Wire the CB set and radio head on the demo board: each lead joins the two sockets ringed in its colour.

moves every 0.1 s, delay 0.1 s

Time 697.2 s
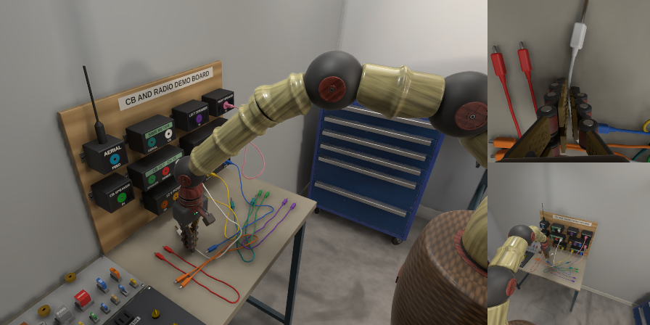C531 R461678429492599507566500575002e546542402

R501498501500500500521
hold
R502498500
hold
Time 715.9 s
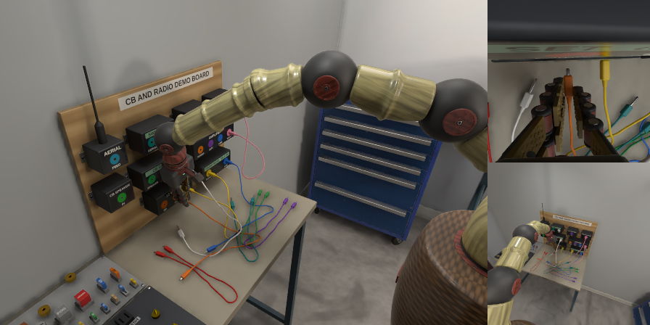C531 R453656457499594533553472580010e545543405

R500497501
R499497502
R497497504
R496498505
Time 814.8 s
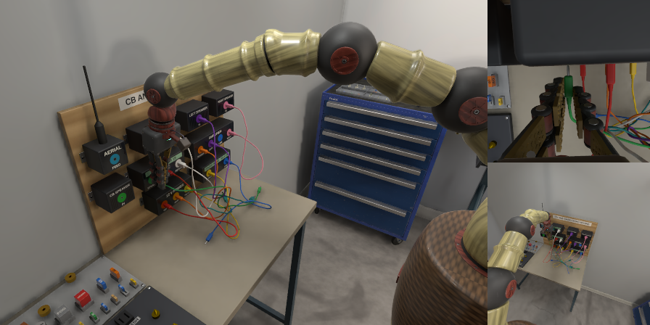C531 R441627441485598510554500584010e549532404

R492497507502500503500
R491497507
R489496509502500503500
R488496509
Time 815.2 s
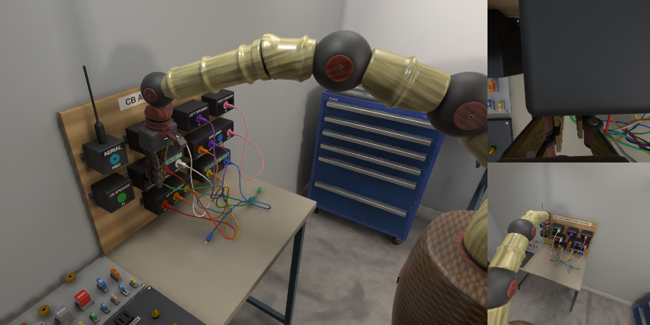C531 R439627443484598511554499584010e548535405

R487496510502500504500
R485496511
hold
hold
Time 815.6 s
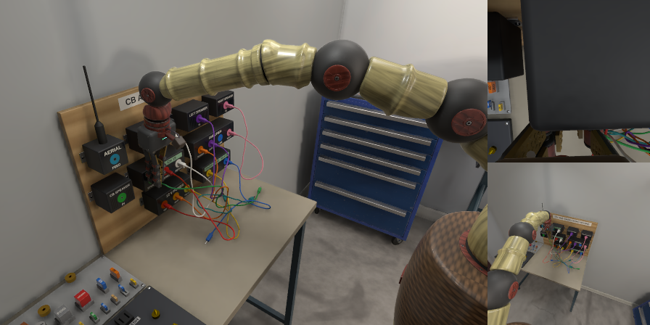C531 R438627443485598511554499584010e546540406

hold
R490496508501500504500
R494497505501500503500
R499497502500500502500
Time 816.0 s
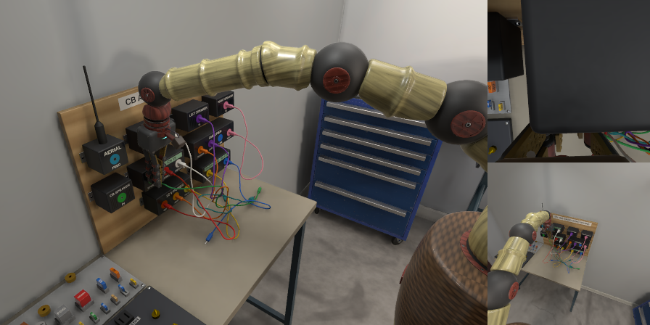C531 R438627443485598510554499584010e546539406

R503498500500500501500
R504498500
hold
hold
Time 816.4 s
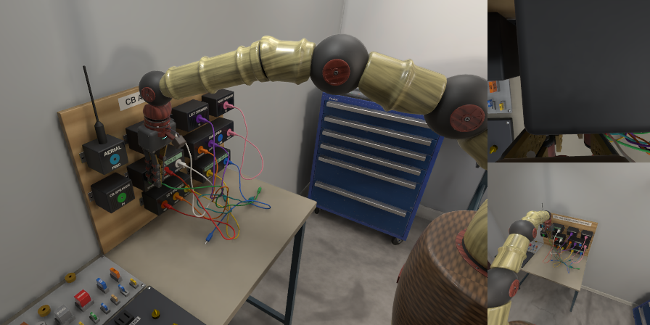C531 R438627443484598510554500584010e548535405

R503498500500500500513
hold
hold
hold
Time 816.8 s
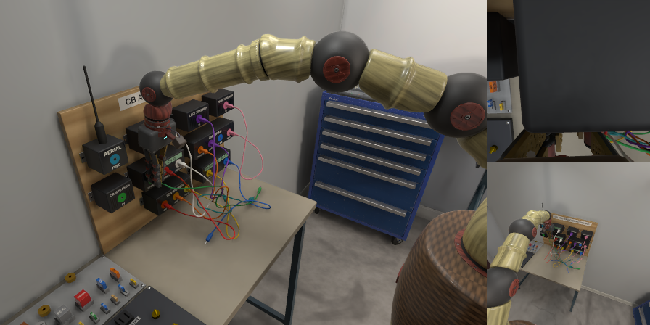C531 R438627443484598510554500584010e548534405

hold
hold
hold
hold
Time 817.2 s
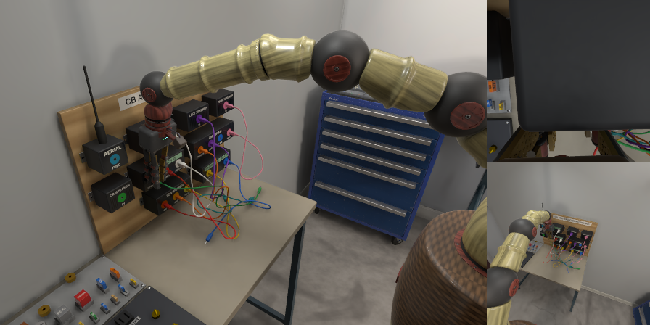C531 R439627443484598510554500584023e548534405

hold
hold
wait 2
R503497500
hold
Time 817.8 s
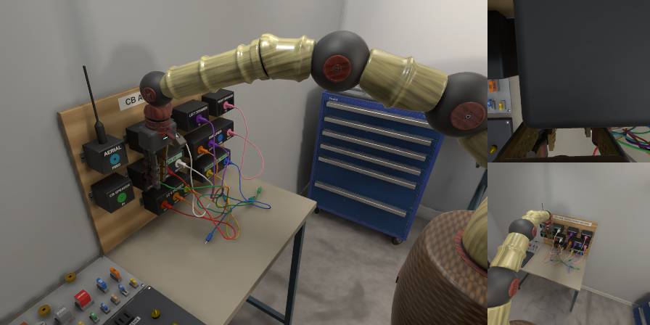C531 R439627443484598510554500584023e548534405

hold
hold
R503489494
R504479488
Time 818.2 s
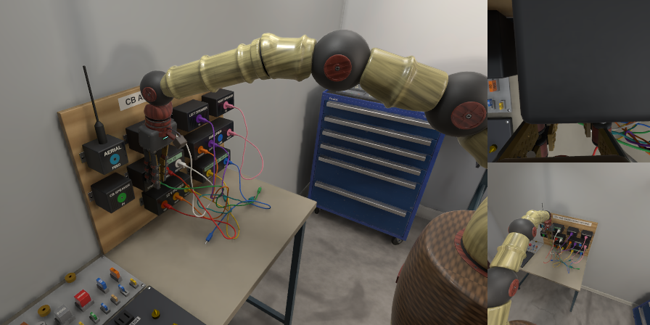C531 R439626442485598510554500584023e549533404

R505465479
R507459472
R507451465
R510449460
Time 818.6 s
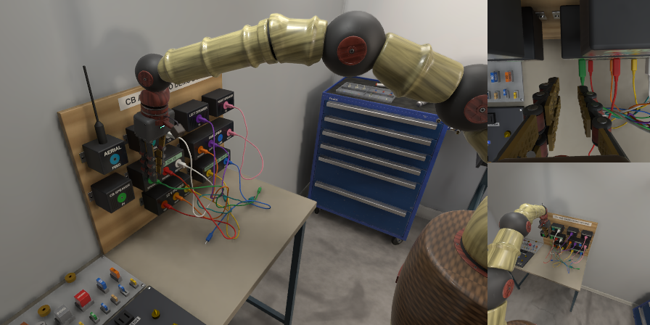C531 R441611431484598510554500584023e553522398

R517447461500500500500
R526449464
R541458475
R553471487
